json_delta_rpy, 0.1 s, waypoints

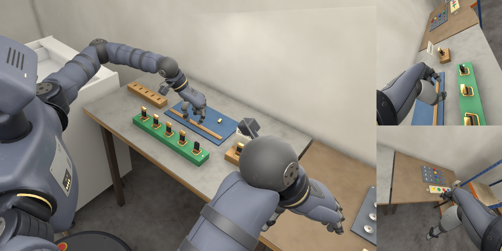R 579 -320 333, 0 0 -100, 100 0 0, 96, tips 15 -12 123, 21 106 124, 4 106 125, -13 107 122, -28 104 102. L 537 241 111, -1 0 -100, -88 47 0, 16, tips 15 -25 124, 15 -69 125, 7 -44 73, -10 -41 65, -22 -39 59. Base. Camera 313 -547 802, 19 73 -66, 97 -22 3

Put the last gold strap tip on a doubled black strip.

{"right": {"position": {"x": 0.2, "y": 0.4, "z": 0.1}}, "left": {"position": {"x": 22.8, "y": 14.4, "z": -0.4}, "rotation": {"roll": 0.3, "pitch": -0.5, "yaw": 9.8}, "thumb": {"thumb_x": 0.1, "thumb_y": 0.2, "thumb_z": 0.0}, "index": {"index_x": 0.0, "index_y": 1.1, "index_z": -0.1}, "middle": {"middle_x": 0.0, "middle_y": -0.2, "middle_z": 0.5}, "ring": {"ring_x": 0.0, "ring_y": 1.0, "ring_z": 0.6}, "little": {"little_x": 0.3, "little_y": -0.2, "little_z": -0.9}}, "base": {"forward": -0.1, "left": 0.0, "turn_left": -0.1}}
